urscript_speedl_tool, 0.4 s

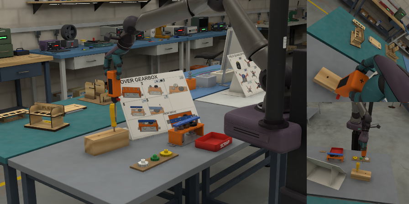R -170 313 1733, 0 100 -2, -68 2 73, 35, tips 13 20 124, 23 70 125, 6 71 125, -10 43 56, -22 41 51. Base. Camera 1523, 0 24 97, 100 2 0

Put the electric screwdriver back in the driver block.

speedl(in_tool([0.075, 0.096, 0.069, -0.01, 0.01, 0.02]), a=5)
rq_move(201)
set_thumb([0.003, 0.000, 0.000])
set_index([0.000, 0.000, 0.000])
set_middle([0.000, 0.000, 0.000])
set_ring([0.000, 0.000, 0.000])
set_little([0.000, 0.000, 0.000])
set_base([0.000, 0.000, 0.000])
